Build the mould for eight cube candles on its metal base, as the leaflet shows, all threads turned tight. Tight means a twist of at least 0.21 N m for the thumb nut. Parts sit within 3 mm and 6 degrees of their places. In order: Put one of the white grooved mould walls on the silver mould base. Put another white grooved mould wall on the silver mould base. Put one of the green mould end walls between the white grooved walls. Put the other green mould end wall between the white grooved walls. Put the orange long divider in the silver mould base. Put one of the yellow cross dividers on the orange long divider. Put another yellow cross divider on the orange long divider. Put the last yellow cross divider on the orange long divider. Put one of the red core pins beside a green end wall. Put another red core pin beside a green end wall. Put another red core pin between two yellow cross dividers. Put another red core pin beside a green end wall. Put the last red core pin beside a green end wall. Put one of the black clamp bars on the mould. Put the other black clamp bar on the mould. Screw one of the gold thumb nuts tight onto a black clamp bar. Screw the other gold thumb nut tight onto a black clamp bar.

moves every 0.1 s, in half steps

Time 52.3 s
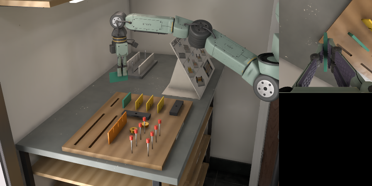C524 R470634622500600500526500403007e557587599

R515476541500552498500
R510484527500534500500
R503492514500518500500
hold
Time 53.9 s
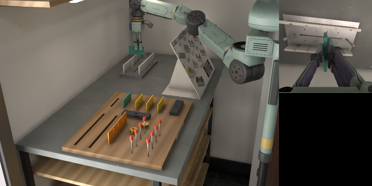C524 R493632713500600499471499404007e562588655

B523481455
B516487470
B508494485
hold
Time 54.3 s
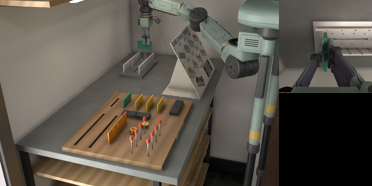C524 R503632733500600498464499407007e568588673

hold
hold
hold
hold
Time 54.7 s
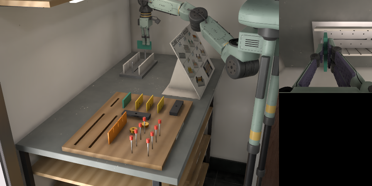C524 R503631732500600499464499407007e568588673

hold
hold
hold
R500516500
R500530500
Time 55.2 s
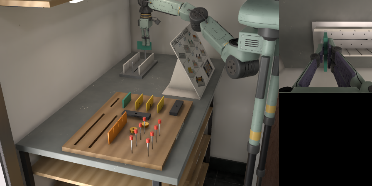C524 R503632732500600499464499407007e569588673

R500532500
R500524500
R500514500
hold
